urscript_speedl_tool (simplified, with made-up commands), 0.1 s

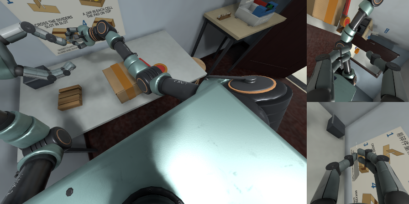R -441 349 542, -96 25 14, -16 -88 46, 0, tips 0 -8 145, 12 6 146, -12 6 147. L -236 188 229, 69 43 57, 8 -84 54, 40, tips 0 29 146, 12 -28 147, -12 -28 147. Base. Camera 589, 0 90 43, 100 0 0

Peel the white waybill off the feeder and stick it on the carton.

right: speedl(in_tool([-0.001, 0.002, -0.009, 0.00, 0.00, 0.00]), a=5)
right: rq_move(255)
right: set_thumb([0.000, 0.000, 0.000])
right: set_index([0.000, 0.000, 0.000])
right: set_middle([0.000, 0.000, 0.000])
left: speedl(in_tool([-0.007, 0.003, 0.007, 0.00, 0.00, 0.00]), a=5)
left: rq_move(174)
left: set_thumb([0.000, 0.000, 0.000])
left: set_index([0.000, 0.000, 0.000])
left: set_middle([0.000, 0.000, 0.000])
set_base([-0.110, -0.145, -0.27])
